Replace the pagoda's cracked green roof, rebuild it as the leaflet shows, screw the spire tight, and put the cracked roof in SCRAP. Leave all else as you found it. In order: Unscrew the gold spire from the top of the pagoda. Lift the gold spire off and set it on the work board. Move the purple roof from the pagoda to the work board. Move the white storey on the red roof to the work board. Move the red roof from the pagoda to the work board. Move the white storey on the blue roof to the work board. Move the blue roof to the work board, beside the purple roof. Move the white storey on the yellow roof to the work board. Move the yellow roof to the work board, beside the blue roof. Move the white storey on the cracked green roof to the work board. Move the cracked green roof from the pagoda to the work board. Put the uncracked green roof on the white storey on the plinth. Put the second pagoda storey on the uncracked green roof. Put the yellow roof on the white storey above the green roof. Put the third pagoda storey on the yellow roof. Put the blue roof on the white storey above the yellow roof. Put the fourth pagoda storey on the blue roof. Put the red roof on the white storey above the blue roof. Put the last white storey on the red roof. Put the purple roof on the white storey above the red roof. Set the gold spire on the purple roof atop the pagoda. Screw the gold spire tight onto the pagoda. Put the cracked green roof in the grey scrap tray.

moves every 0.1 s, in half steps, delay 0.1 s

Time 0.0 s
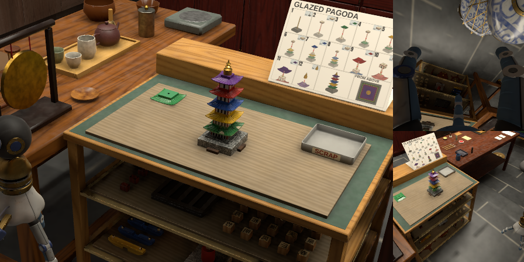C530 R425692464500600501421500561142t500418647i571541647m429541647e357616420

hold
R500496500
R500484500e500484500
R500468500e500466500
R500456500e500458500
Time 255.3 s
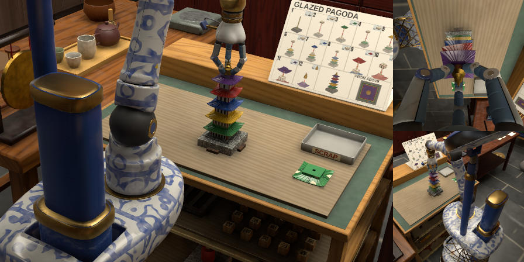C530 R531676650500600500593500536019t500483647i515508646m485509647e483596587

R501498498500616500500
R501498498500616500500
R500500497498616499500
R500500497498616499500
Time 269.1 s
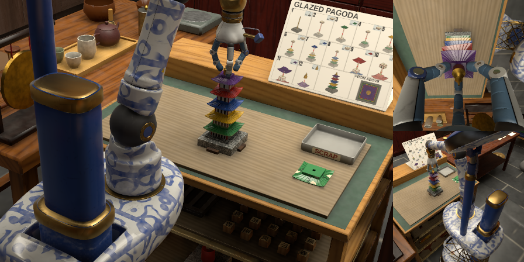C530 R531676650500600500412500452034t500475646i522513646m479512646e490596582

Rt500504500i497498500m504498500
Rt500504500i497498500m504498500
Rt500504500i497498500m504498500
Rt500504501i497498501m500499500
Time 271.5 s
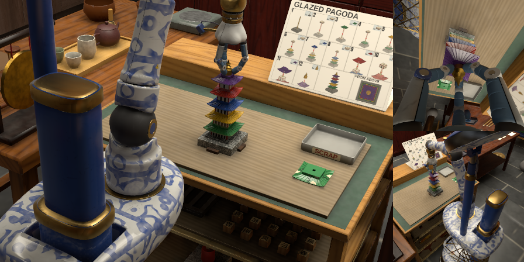C530 R531676650500600500576500565019t500483646i516508645m486510646e484596586

R500498500501616498500
R500498500500618500500t500515493i481492490m517486489
R500498500500618500500
R500498500500616497500
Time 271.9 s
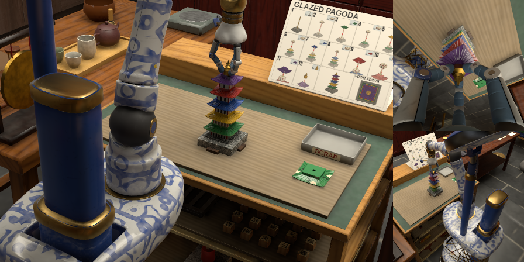C530 R531676650500600500596500470019t500483646i516508645m486509646e482596588

R500498500500616497500
R500498500500616500500
R501498498500618500500t500510495i487496494m510488493
R501498498498614499500
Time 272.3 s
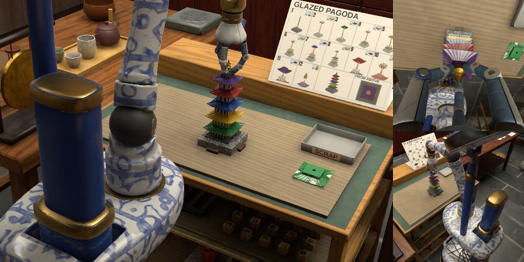C530 R531676650500600500538500407019t500482646i516508646m486510646e479596590

R501498498500594497500t500511495i485496493m511487493
R503498500501570498500t500511495i486497493m509487493
R503498500500540500500t500512494i484496492m511486492
Rt500514493i482495491m513484490
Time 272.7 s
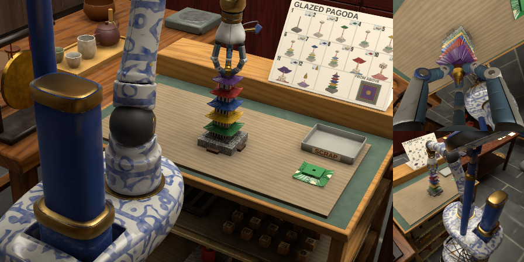C530 R531676650500600500485500401019t500482646i517507646m486510646e478597591

Rt500515493i480494490m515483489
R501498498
Rt500512495i485495493m512487492
Rt500504498i495499498m504495498
Rt500499500i501500500m499500500
Rt500499500i501501500m499501500
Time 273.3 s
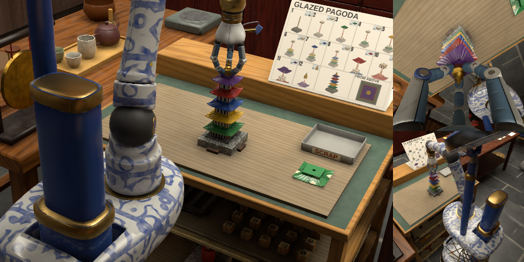C530 R531676650500600500484500401020t500482646i517507646m486510646e478597591

Rt500498500i501501500m498501500
Rt500498500i502502500m498501500
Rt500494500i505503500m494503500
Rt500491500i507506501m490504500
Rm492503500
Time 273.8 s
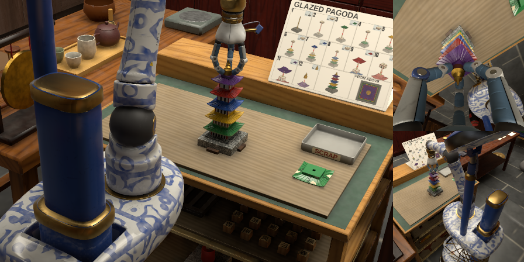C530 R531676650500600500484500401030t500476646i521510646m481513647e478597591

hold
Ri502502500m498500500
hold
Ri501501500
R500492500500496500500
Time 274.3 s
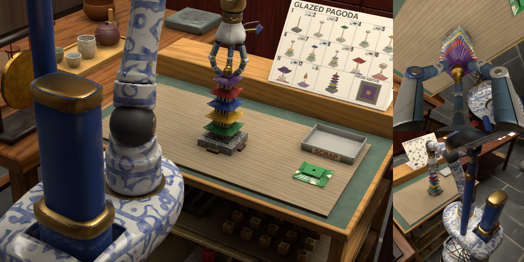C530 R531676650500600500484500401043t500470646i526514647m474515647e478597591

R500484500500488500500
R500474500500480500500
R500466500500474500500
R500462500500472500500
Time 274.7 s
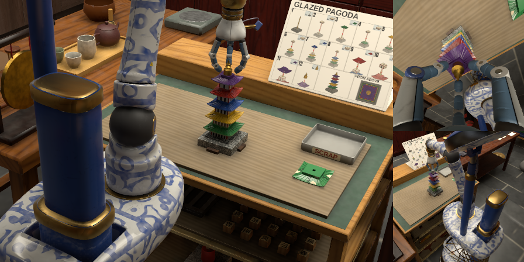C530 R531673650500600500493500400043t500470646i526515647m474515647e478596590

R500462500500470500500
R502462501500470500500
R500464500500472500500
R500472500499478502500
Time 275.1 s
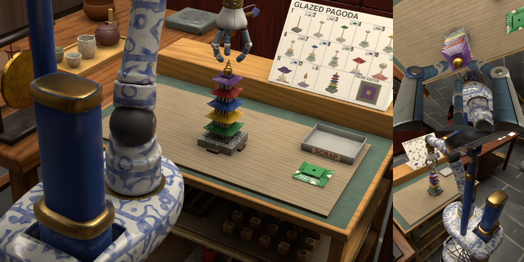C530 R531663650501600500518500402043t500470646i526515647m474515647e478595588

R500480500499486502500
R502490501500494500500
R500498500500498500500
hold
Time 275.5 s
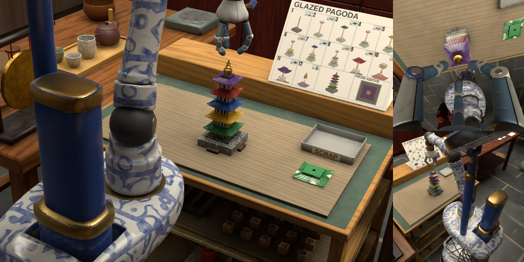C530 R531660650500600500527500404043t500470646i526515647m474515647e479595588

hold
Rt500507501i506504500m494504500
Ri507504500m493504500
Rt500512497i507504500m493504500
Rt500514495i507504500m493504500
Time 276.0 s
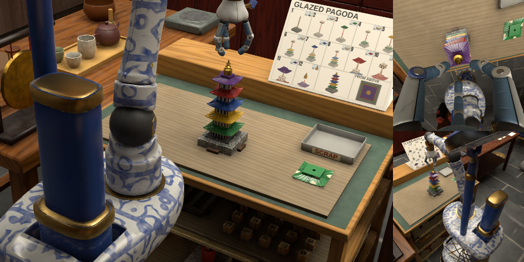C530 R531660650500600500527500404047t500476647i531518647m469518647e479595588

Rt500514495i507504500m493504500
Rt500511497m494503500
Rt500510497
Rt500510496
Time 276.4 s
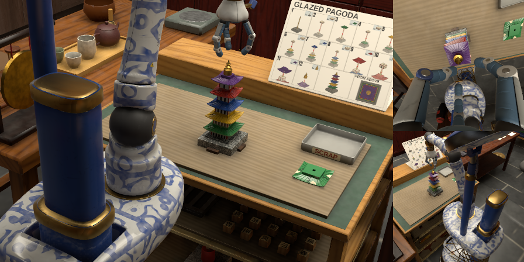C530 R531660650500600500527500404047t500492642i538522647m462522647e479595588

Rt500511495
Rt500510495
Rt500510495
Rt500510495
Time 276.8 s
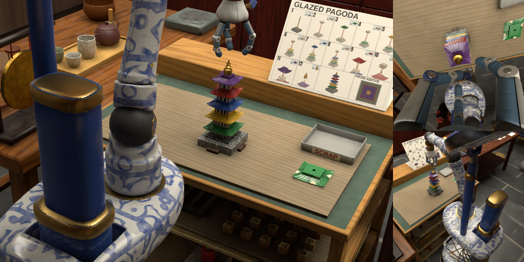C530 R531660650500600500527500404046t500504636i538522647m461522647e479595588

R501500498500498500500t500508495
R509500492500484500500t500505495
R521500484500466500500
R536502476502444501500t500500498
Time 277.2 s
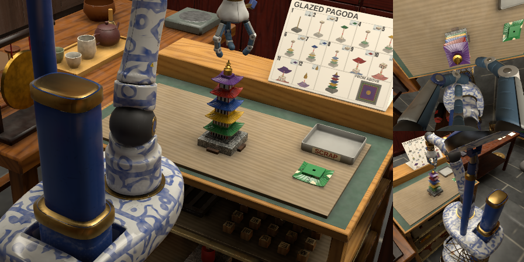C530 R532660649500600500535500406052t500514630i538522647m461522647e480595587

R546502471502426501500t500500498
R550502466500418500500
R551502465500414500500t500501498
R552502463500414500500t500501497
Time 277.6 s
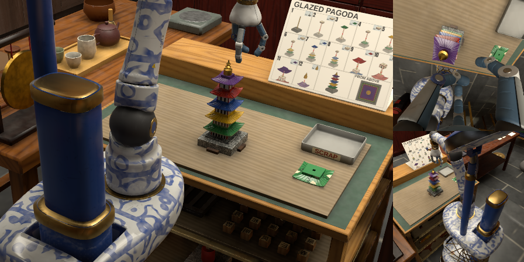C530 R543661643500600500580500440052t500514628i538522647m461522647e485596586

R552504463500414500500t500501497
R551506465500414500500t500501497
R550508466500414500500t500501497
R550510466500416500500
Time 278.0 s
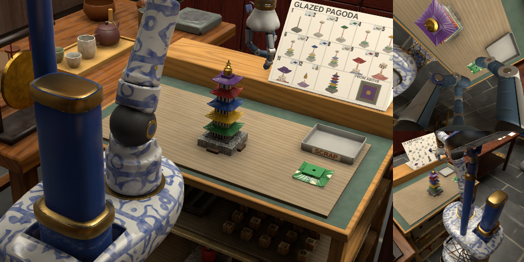C530 R553661636500600500600500493053t500515625i538522647m461522647e489597585

R548514465500416500500
R547520466500414500500
R544526467501416498500
R545532465503424497500t500500501
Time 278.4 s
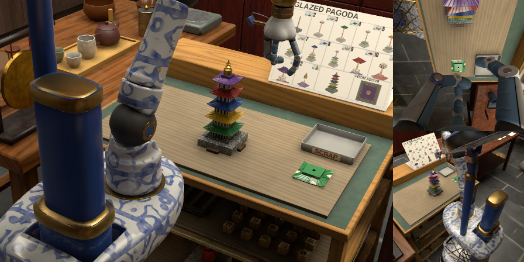C530 R565666628500600500579500561054t500516623i538522647m461522647e497599584

R545542462505436494500
R548560459511464491500
R548572456519488487500t500500498
R541582458522498487500t500500497
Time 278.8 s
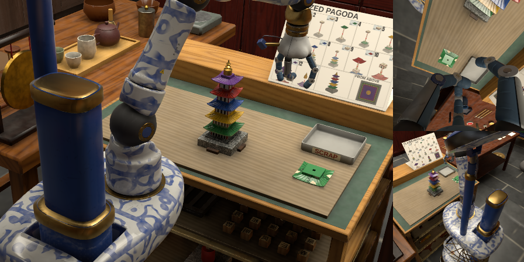C530 R576677620504600507551492586054t500516624i538522647m461522647e502599580

R534588463519502487500
R531592466518502489500t500500498
R530594468519500487500
R529594466519500487500e537518484
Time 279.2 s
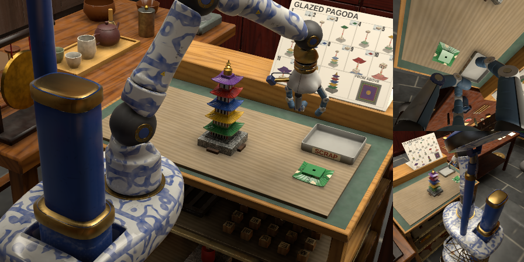C530 R584697612512597521549476584054t500516620i538522647m461522647e508601576

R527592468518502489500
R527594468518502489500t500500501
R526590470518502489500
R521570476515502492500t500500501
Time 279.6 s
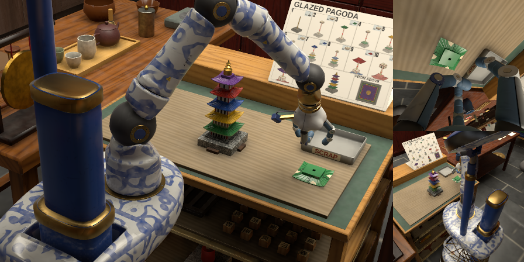C530 R590715606518593532547463580054t500516620i538522647m461522647e516606573

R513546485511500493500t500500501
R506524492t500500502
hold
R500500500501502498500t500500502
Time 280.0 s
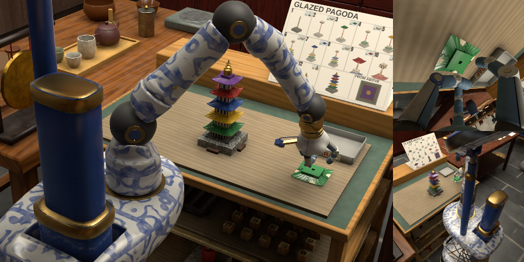C530 R594726603522589539545455577054t500516622i538522647m461522647e525611565

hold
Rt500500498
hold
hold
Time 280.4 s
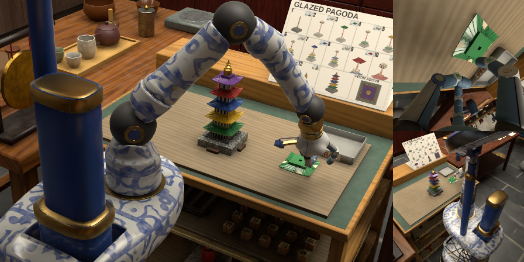C530 R594726603523589539545454577054t500516622i538522647m461522647e525611565

Rt500500499
Rt500500499
R496498507
R489498519
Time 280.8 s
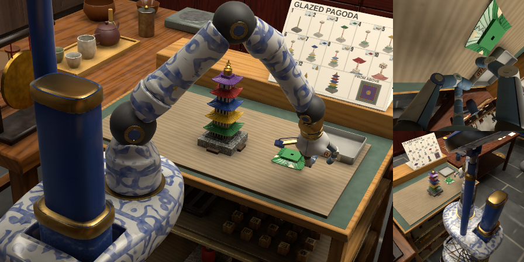C530 R594726603523589539545454577054t500516620i538522647m461522647e525611565

R479498534
R470500551t500500501
R469500552500502500500
R475498542t500500502
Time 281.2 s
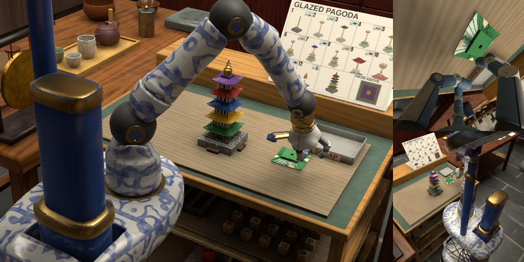C530 R589726611523589539545454576054t500516621i538522647m461522647e523610568

R485498524
R494498510t500500502
hold
R500500500
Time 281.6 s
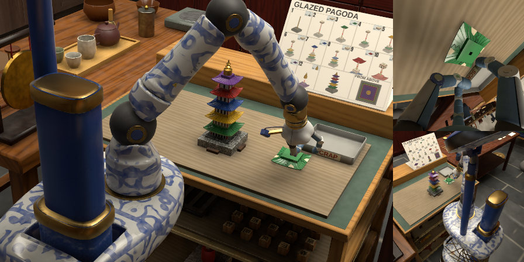C530 R586726616524589539546454576054t500516623i538522647m461522647e521609571

Rt500500498
R496500507
R486500522500498500500t500500498
R480500533500496500500t500500499
R480500536500496500500t500500499
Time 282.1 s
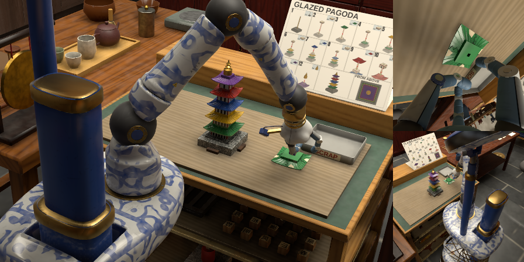C530 R584726618523589539546454576054t500516621i538522647m461522647e521609572

R485500527
R492500512
hold
Rt500500501
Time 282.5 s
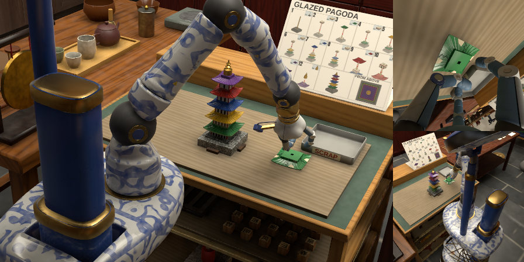C530 R581726624523589540544454577054t500517620i538522647m461522647e520608574

hold
R502506501t500500502
R502518501
R500530500t500500502
